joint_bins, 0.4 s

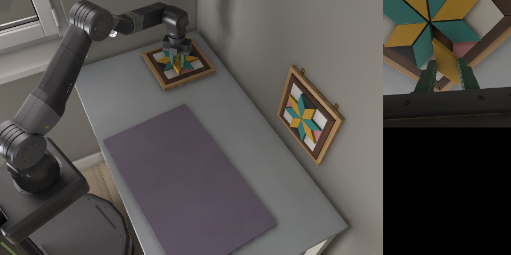R joints -11 66 42 0 72 -19, 761 65 72, 0 0 -100, 50 -87 1, 34. Torso joints 433. Base. Camera 1 -828 1169, 41 44 -80, 73 -69 0

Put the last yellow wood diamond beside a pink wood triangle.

125 135 115 128 134 134 0 128 128 128 128
